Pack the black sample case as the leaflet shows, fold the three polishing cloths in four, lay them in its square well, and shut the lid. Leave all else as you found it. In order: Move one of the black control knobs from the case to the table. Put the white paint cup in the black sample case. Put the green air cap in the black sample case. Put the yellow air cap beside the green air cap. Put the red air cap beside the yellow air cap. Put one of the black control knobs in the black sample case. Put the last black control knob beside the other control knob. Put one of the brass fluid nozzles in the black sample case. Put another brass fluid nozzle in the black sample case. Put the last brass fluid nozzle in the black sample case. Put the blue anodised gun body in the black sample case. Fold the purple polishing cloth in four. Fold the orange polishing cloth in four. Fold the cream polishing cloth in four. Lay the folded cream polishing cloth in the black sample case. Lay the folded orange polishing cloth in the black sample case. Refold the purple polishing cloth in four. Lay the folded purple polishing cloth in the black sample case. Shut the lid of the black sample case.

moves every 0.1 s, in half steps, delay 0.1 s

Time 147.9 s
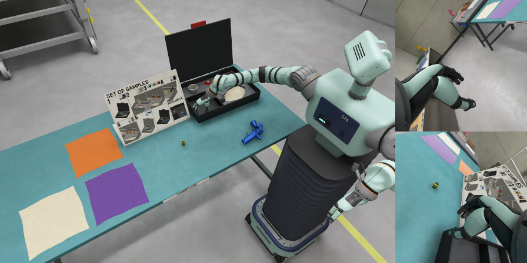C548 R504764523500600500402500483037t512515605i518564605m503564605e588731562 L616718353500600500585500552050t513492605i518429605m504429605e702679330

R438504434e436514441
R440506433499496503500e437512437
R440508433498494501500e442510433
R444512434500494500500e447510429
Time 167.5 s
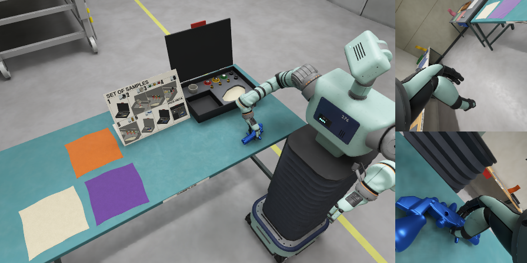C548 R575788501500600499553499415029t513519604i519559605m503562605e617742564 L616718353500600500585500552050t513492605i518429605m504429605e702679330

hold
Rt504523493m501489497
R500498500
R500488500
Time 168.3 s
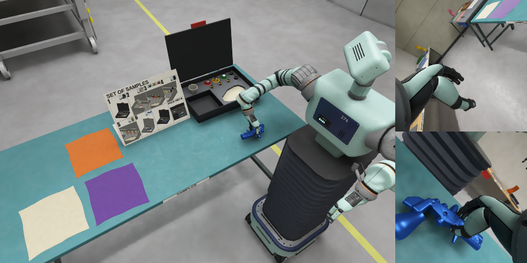C548 R575781502500600499553500415024t514521604i518556605m503559605e616739566 L616718353500600500585500552050t513492605i518429605m504429605e702679330

R497424509t501521493i499487496m500491498
R496446525502502499500i500493498m500495499
R500500500500500500500t498487506i501507503m500503503
R504520486t498491506i501502503m500500503
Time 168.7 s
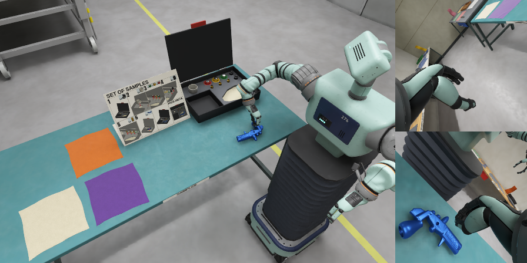C548 R574768505499600500552500415000t514539599i517546603m504549602e612729572 L616718353500600500585500552050t513492605i518429605m504429605e702679330

Rt499495504i500501502m500499502
Rt499503501i500497500m500496500
Rt500506500i500495500m500495500
Rt500502500i500498500m500499500
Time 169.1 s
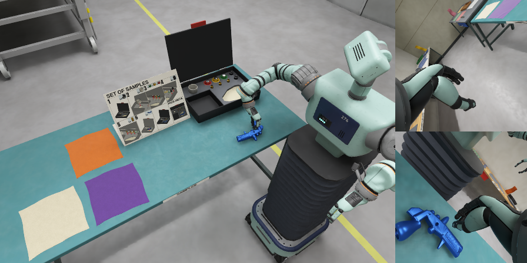C548 R574771503500600499552500415004t513532605i518548605m504549605e612731571 L616718353500600500585500552050t513492605i518429605m504429605e702679330

R503500501500498500500t500491500i500507500m500507500
R503504501500494500500t500484500i500514500m500512500
R505512503500488500500t500481500i500518500m500514500
R509520503500482500500t500481500i500518500m500517500
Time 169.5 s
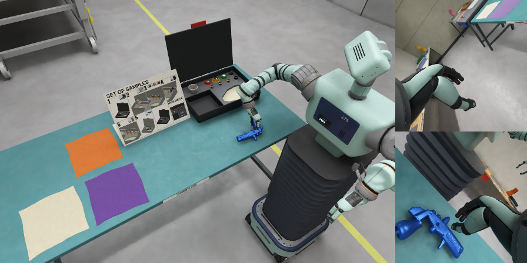C548 R574772504500600499555500417019t513524605i518556605m504555605e612731571 L616718353500600500585500552050t513492605i518429605m504429605e702679330

R510524505500478500500t500481500i500518500m500519500
R510526505502478499500t500485500i500514500m500516500e493512492
R509526503502480499500e495514491
R508524504500482500500e495512491
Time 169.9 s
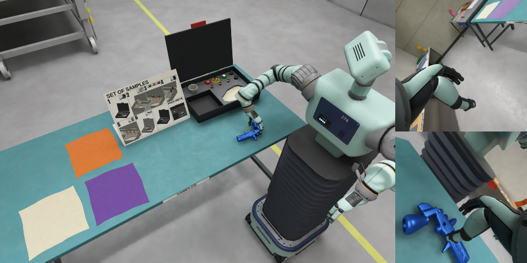C548 R576777504500600500567500425058t513504605i518575606m504575605e610733569 L616718353500600500585500552050t513492605i518429605m504429605e702679330

R505524503500488500500
R503526501
R503526501
R503526501
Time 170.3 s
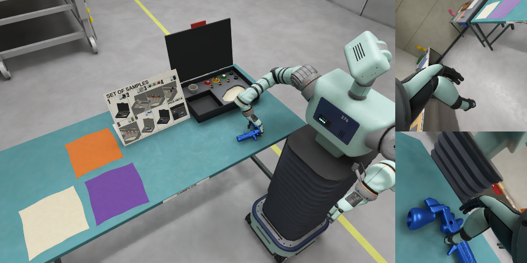C548 R577784505500600500573500432065t513500605i518578606m504578605e610736567 L616718353500600500585500552050t513492605i518429605m504429605e702679330

R501520502
R500512500
R500506500
hold
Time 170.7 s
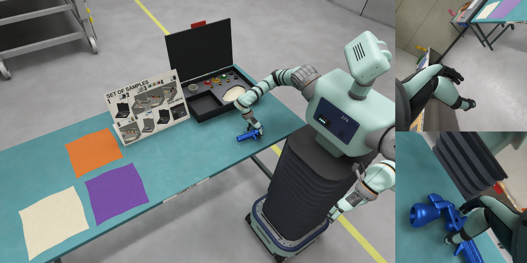C548 R577789505500600500573500432066t513500605i518578606m504578605e612739566 L616718353500600500585500552050t513492605i518429605m504429605e702679330

hold
Rt500499500m500499500
Rt500503500i500496500m500495500
hold
Ri500496500m500495500
Rt500502500i500496500m500495500
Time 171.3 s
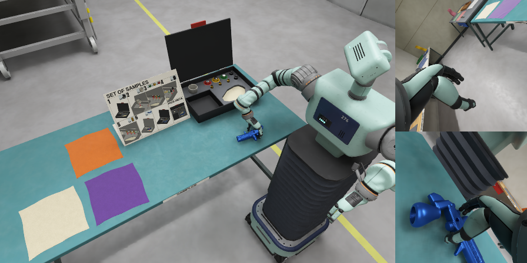C548 R577789505500600500573500432060t513502605i518575606m504575605e612739566 L616718353500600500585500552050t513492605i518429605m504429605e702679330

Rt500502500i500496500m500495500
Ri500496500m500495500
Rt500502500i500496500m500501500
Rt500502500i500495500
Rt500502500i500499500
Rt500502500i500501500
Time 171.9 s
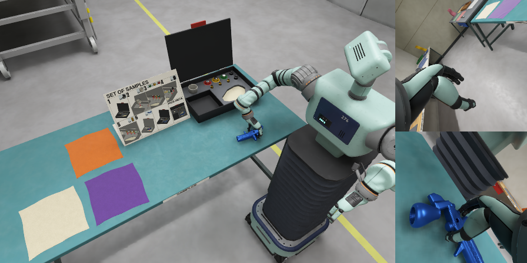C548 R577789505500600500573500432052t513505605i518569606m504571605e612739566 L616718353500600500585500552050t513492605i518429605m504429605e702679330

Rt500503500
hold
Rt500503500
Rt500503500
hold
Rt500499500
Rt500507499i500494499m500497499
Rt501516498i500489499m500494499
Rt502521496i499486498m500492499
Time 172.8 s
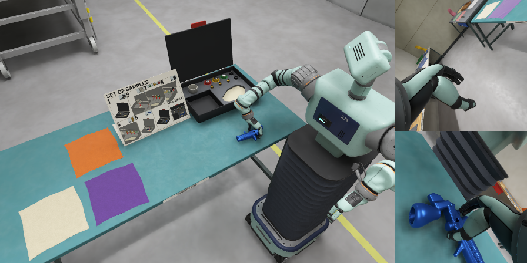C548 R577789505500600500573500432048t513510605i518569605m504571605e612739566 L616718353500600500585500552050t513492605i518429605m504429605e702679330

hold
Rt502521496i500485498m500490499
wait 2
R503492501t502521495
R503488501
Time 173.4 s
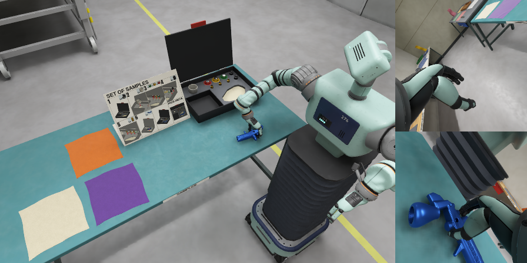C548 R577789505500600500573500432041t513513605i517565605m504568605e612739566 L616718353500600500585500552050t513492605i518429605m504429605e702679330

R500484500
R500482500
R502480499
R502480499e499496503
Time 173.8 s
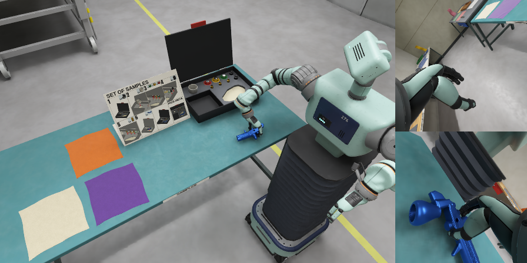C548 R577786505500600500573500432041t513513604i517565605m505568605e611738567 L616718353500600500585500552050t513492605i518429605m504429605e702679330

R502480499
R500482500
R500486500
hold
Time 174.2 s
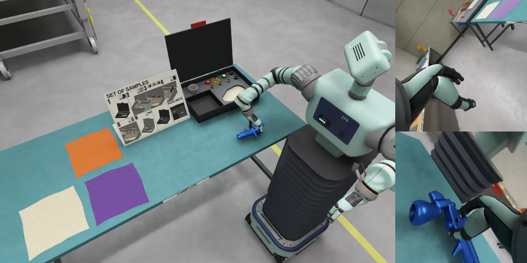C548 R577783505500600500573500432041t513513604i517565605m505568605e611736567 L616718353500600500585500552050t513492605i518429605m504429605e702679330

hold
R501488502
R499480504
R497466509
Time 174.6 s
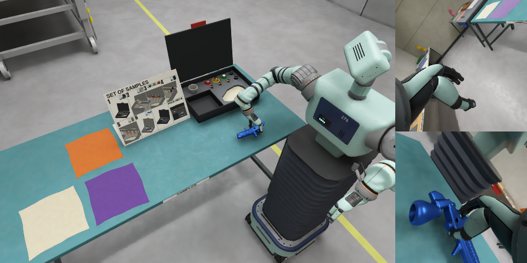C548 R577782505500600500573500432041t513513604i517565605m505568605e610735568 L616718353500600500585500552050t513492605i518429605m504429605e702679330

R494452513
R494448515t500521495m499491498
R495450516
R495460523500498500500
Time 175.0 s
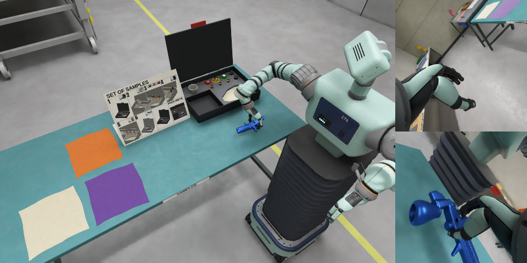C548 R575772508500600500573500432041t513513604i517565605m505568605e608728572 L616718353500600500585500552050t513492605i518429605m504429605e702679330

R496472533e513480513
R499484542499498503500e527486510
R501492548499496503500
R502494550498496501500
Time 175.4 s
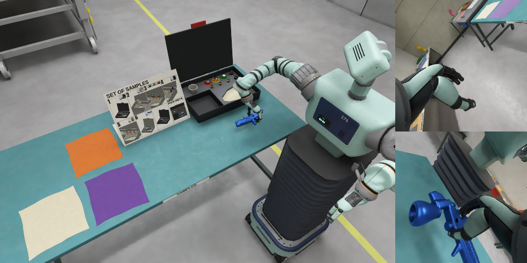C548 R574768516499600499574500433041t513513604i517565606m504568605e611723575 L616718353500600500585500552050t513492605i518429605m504429605e702679330

R500496551499496503500
R500496551499496503500
R502496550499496503500
R502496552501496502500
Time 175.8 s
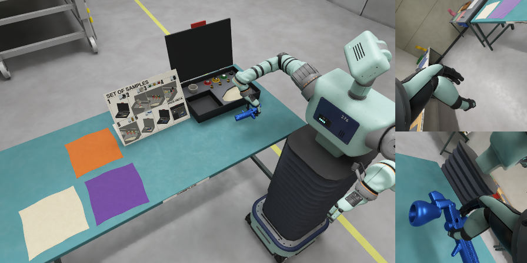C548 R574767528498600496576499435041t513513604i517565605m504568605e617719577 L616718353500600500585500552050t513492605i518429605m504429605e702679330

R502494552500496500500
R500494551498496501500
R500496551499496503500
R502496550501496502500e515496501
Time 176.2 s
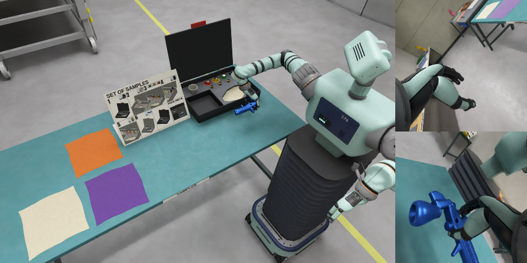C548 R574767539498600495578499438041t513513604i517565606m504568605e621715579 L616718353500600500585500552050t513492605i518429605m504429605e702679330

R502494550501496502500e515496501
R500494551499496503500e511490503
R500496551499496503500e508486504
R501496548e503488503
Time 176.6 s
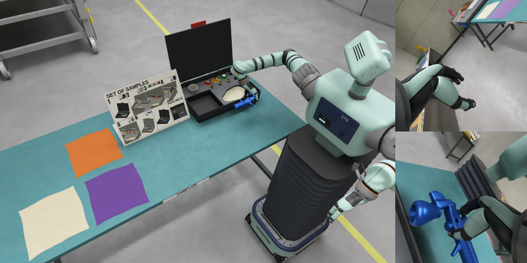C548 R574767551496600493580499440041t513513604i517565605m504568605e624714579 L616718353500600500585500552050t513492605i518429605m504429605e702679330

R501494548501496502500
R500494551499496503500
R499496549499496503500
R492498547
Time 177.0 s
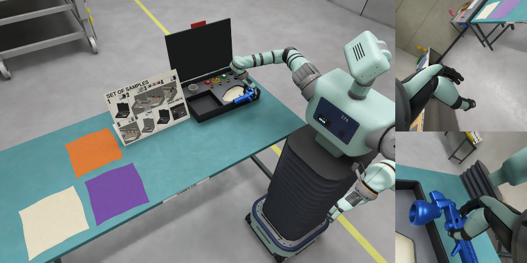C548 R574767562495600491581499442041t513513604i517565605m504568605e625712580 L616718353500600500585500552050t513492605i518429605m504429605e702679330

R485498545
R480500542
R476504542
R473504540e465490501
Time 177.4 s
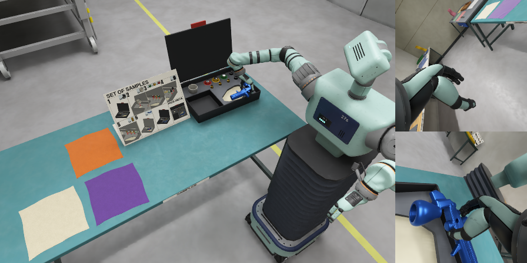C548 R570768573495599491582499443041t513513604i517565605m504568605e622710580 L616718353500600500585500552050t513492605i518429605m504429605e702679330

R475502540
R475502540
R477506537
R484518527e469502496
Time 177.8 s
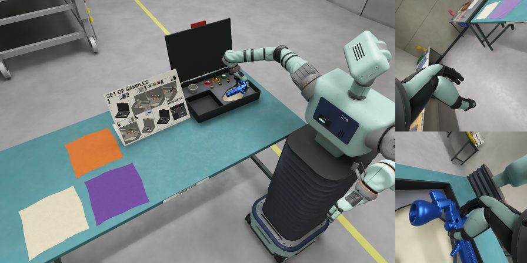C548 R565770581495599491582499443041t513513604i517565605m504568605e614709580 L616718353500600500585500552050t513492605i518429605m504429605e702679330

R490526514
R497522505
R500514500
hold
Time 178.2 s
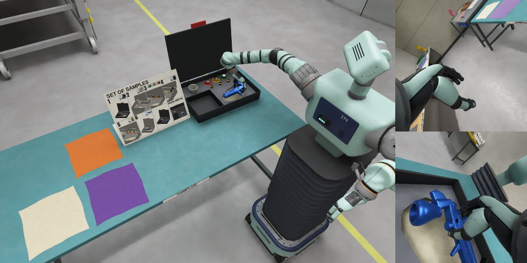C548 R562777585495600491582499443041t513513604i517564605m504568605e608712578 L616718353500600500585500552050t513492605i518429605m504429605e702679330

R503496497t499521496i501487497m498491498
hold
hold
hold
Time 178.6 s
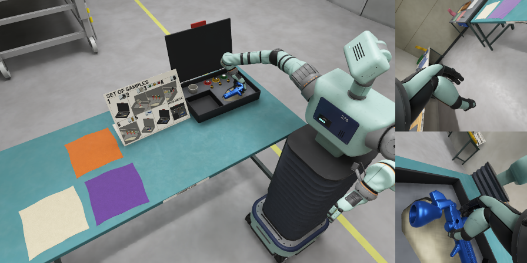C548 R562777585495600492582499443041t512512605i517564605m504567605e608713578 L616718353500600500585500552050t513492605i518429605m504429605e702679330

Rt501523495i501489498
hold
R501492497
hold
hold
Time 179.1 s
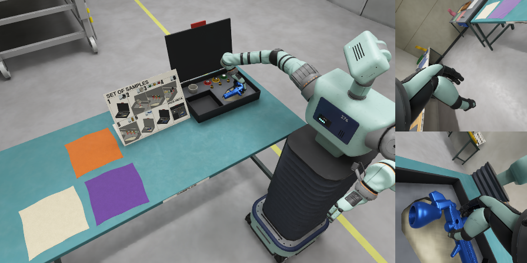C548 R562777585495600492582499443041t512512605i517564605m504567605e609713578 L616718353500600500585500552050t513492605i518429605m504429605e702679330

hold
R502496499
R504498499499500504500
R504500499497500505500
R504500499497502505500
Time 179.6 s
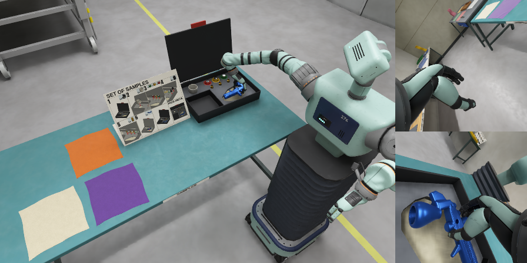C548 R562778585493599491582500443041t512512605i517564605m504567605e609714578 L616718353500600500585500552050t513492605i518429605m504429605e702679330

R502500499500502506500
R503500501500502506500
R504502499t502523496
R502502499
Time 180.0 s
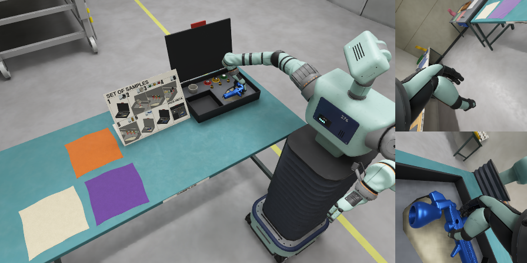C548 R563779585490599490581503442041t512512605i517564605m504567605e611716578 L616718353500600500585500552050t513492605i518429605m504429605e702679330

R501502497
R501502497
R502500499
R502500499
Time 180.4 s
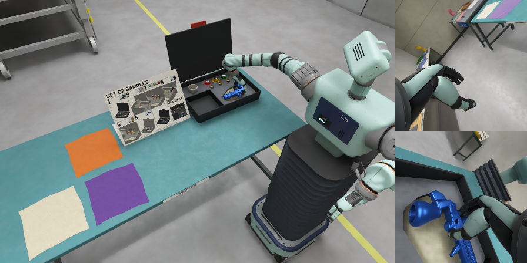C548 R562781585490599490581502441041t513512605i517564605m504567605e611717577 L616718353500600500585500552050t513492605i518429605m504429605e702679330

R501502497
R501502497
R502500499
hold
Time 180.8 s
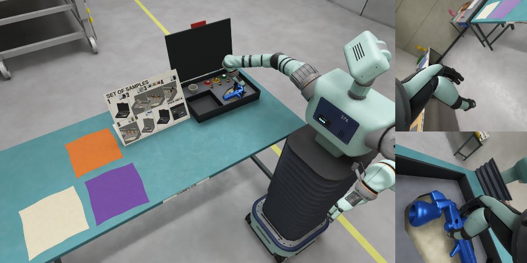C548 R562782585490599490581503441041t513512605i517564605m504567605e611719577 L616718353500600500585500552050t513492605i518429605m504429605e702679330

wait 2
R501496497t500512498i501494499m499496499
Rt501500500i500499500m500499500
Rt500499500i500501500m500501500
Rt500499500i500501500m500502500
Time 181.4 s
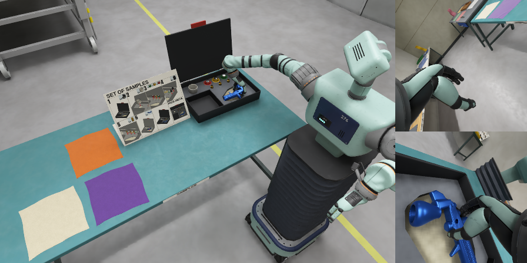C548 R562783585490599490581503441042t513511605i517565605m504568605e611719576 L616718353500600500585500552050t513492605i518429605m504429605e702679330

Rt499499500i500502500m500503500
Rt500498500i500502500
Ri500502500m500501500
Rt500499500m500499500
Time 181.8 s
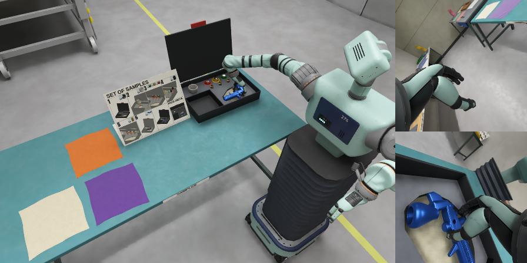C548 R562783585489599490581503441048t513508605i517568605m504570605e611719576 L616718353500600500585500552050t513492605i518429605m504429605e702679330

Ri500502500
Rt500501499i500501500
hold
R502494499t500498500i500503500m500503500
R502490499
R502484499t500496500i500505500m499505500
R501478497t500497500
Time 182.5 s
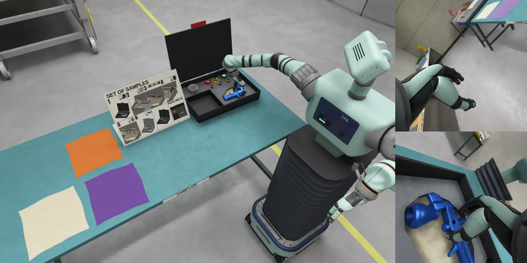C548 R563782585490599490581503441052t513507605i517571605m504571605e611718577 L616718353500600500585500552050t513492605i518429605m504429605e702679330

R499468498t500497500i500504500m500503500
R500458500i500502500
R502450499
R501446497
